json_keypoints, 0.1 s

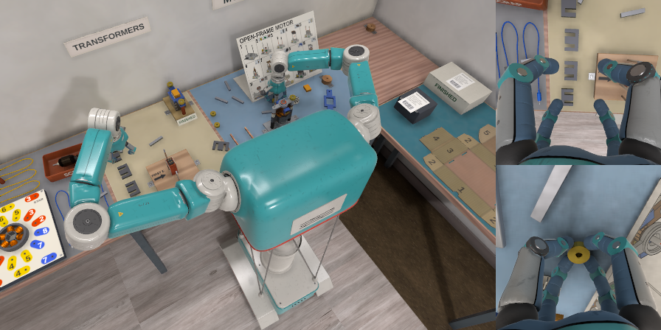R 492 -225 15, 0 1 -100, 89 -46 0, 21, tips 0 -17 124, 18 0 123, 0 18 124, -17 0 124. L 374 461 230, 32 3 -95, 73 -64 22, 60, tips 0 37 123, 37 0 123, 0 -37 123, -37 0 123. Base. Camera -385 391 1128, 47 -26 -84, -47 -88 1
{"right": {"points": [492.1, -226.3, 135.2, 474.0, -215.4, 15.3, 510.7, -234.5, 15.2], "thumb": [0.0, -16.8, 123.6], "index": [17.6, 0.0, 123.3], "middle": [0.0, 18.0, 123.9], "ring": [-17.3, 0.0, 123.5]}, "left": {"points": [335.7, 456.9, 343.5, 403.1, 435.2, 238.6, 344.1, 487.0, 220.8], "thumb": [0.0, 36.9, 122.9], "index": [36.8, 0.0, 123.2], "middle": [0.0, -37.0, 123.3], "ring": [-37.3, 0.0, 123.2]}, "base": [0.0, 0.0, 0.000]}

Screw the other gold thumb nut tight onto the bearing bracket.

{"right": {"points": [492.1, -226.3, 134.8, 481.7, -219.5, 14.9, 503.0, -230.5, 14.8], "thumb": [0.0, -1.8, 116.1], "index": [-0.5, 0.0, 113.7], "middle": [0.0, -2.6, 112.8], "ring": [0.8, 0.0, 113.4]}, "left": {"points": [335.5, 456.9, 343.6, 402.9, 435.2, 238.7, 344.0, 486.9, 221.0], "thumb": [0.0, 37.5, 123.6], "index": [37.0, 0.0, 122.8], "middle": [0.0, -37.4, 122.9], "ring": [-37.2, 0.0, 123.1]}}
